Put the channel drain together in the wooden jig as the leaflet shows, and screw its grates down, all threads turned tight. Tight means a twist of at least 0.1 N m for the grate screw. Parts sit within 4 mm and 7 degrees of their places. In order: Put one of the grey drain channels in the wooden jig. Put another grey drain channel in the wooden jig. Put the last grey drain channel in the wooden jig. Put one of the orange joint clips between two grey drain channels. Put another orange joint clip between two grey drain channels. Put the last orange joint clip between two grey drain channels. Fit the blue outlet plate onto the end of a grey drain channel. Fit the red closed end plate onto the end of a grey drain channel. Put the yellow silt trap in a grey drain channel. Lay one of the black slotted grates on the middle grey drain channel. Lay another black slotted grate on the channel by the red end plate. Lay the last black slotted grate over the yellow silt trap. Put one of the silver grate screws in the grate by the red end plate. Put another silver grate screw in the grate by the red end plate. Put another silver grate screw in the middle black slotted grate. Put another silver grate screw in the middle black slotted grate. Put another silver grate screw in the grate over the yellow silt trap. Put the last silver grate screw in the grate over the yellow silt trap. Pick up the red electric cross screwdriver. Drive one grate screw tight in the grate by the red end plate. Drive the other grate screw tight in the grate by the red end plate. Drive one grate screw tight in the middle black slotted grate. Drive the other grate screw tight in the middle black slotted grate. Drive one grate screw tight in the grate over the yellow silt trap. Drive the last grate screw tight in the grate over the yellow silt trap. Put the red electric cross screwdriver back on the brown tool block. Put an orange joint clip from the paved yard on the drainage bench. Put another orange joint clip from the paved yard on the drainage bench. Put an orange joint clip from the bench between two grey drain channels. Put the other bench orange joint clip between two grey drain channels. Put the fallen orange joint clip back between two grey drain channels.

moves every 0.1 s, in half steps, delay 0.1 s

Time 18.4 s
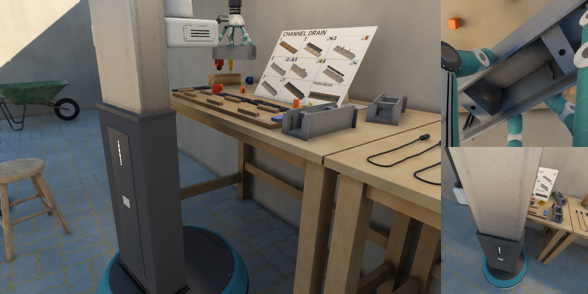C520 R513503658500600501543500590070t500456647i598470641m526534646r476535646l396467637e483406566

R452502403498518500500t500520493r504485495
R447520398498522500500
R445532398498522500500r504485496
R444538401498524500500
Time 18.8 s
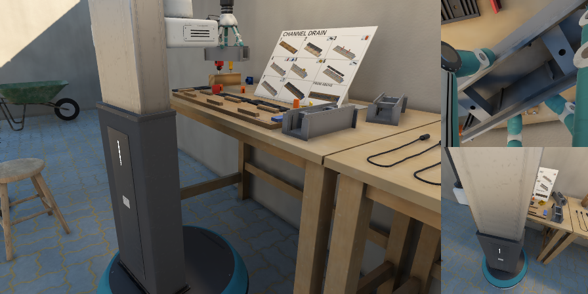C520 R502507637500600500556500583070t500456647i598470641m526534646r475534646l396467637e477391553

R446544402498524500500
R447548404500522500500
R447550404500522500500
R447550406499522502500
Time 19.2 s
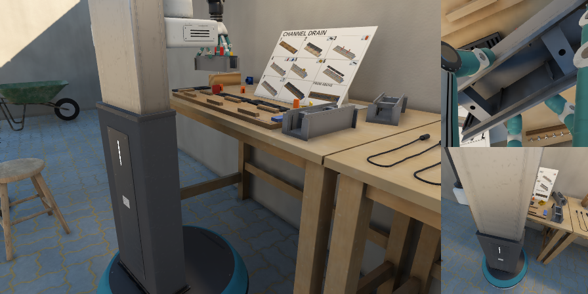C520 R489519616501600500570499571070t500456647i598470641m526534646r475534646l396467637e472384545

R447550406499522502500
R452548409498520500500t500521493r504484496
R453544415500518500500
R461536429500514500500
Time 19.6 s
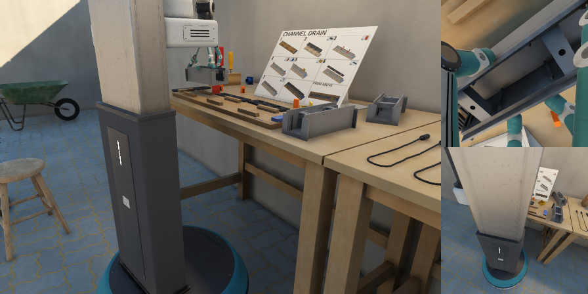C520 R479529599500600500580500560070t500456647i598470641m526534646r475534646l396467637e469382542

R472524447498510500500
R486512469
R495502487
Rt500520493m494487496r503484496
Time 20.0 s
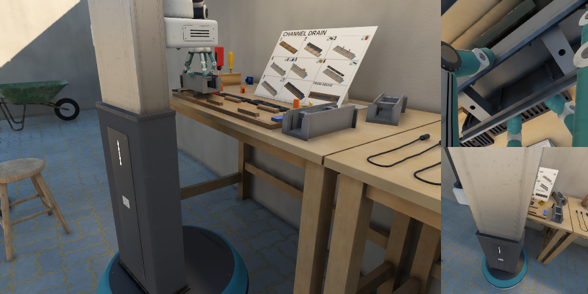C520 R474534589500600499583500555070t500456647i598470641m526534646r475534646l396467637e467382542

hold
hold
R496506507499502502500
R491516515499504504500
R492518510499502502500
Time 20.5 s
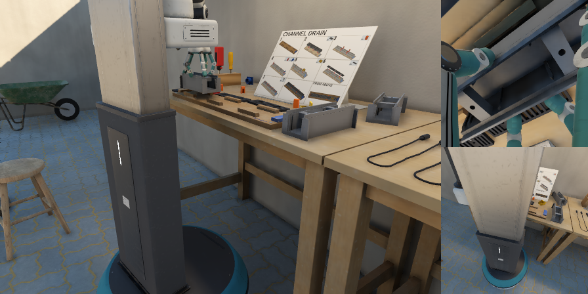C520 R473536591499600499584502554070t500456647i598470641m526534646r475534647l396467637e467383545

R497514503
R500510500
R500506500
R498504500
